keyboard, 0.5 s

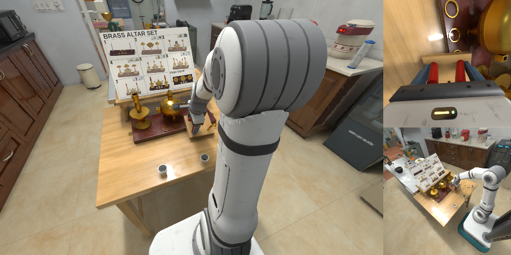R 3 484 546, -15 94 30, -26 -33 91, 85. Base. Head -23 43. Camera 550, 0 68 73, 100 0 0

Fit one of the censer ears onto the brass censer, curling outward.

> d1 r7 k3 l1 x6
